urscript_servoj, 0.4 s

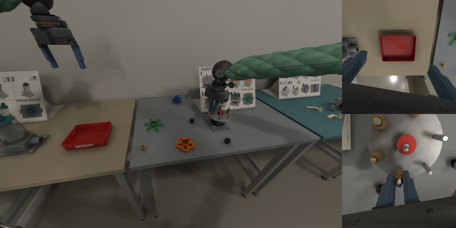R joints 119 38 -115 112 -71 75 111, 701 -107 104, 0 0 -100, -69 -72 0, 14. L joints 2 115 19 112 121 -98 35, 554 523 342, 0 1 -100, 11 -99 -1, 110. Torso joints 555. Base. Camera 146 19 451, 80 15 -58, 19 -98 0
servoj([2.0772, 0.6548, -2.0157, 1.9583, -1.2467, 1.3144, 1.9391]) # right
rq_move(221) # right
servoj([0.0319, 2.0112, 0.3341, 1.9632, 2.1110, -1.7068, 0.6093]) # left
rq_move(0) # left
set_torso([0.555])
set_base([0.000, 0.000, 0.0000])

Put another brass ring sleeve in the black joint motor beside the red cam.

servoj([2.0675, 0.6543, -2.0202, 1.9608, -1.2588, 1.3061, 1.9435]) # right
rq_move(255) # right
set_base([0.000, 0.000, 0.0003])
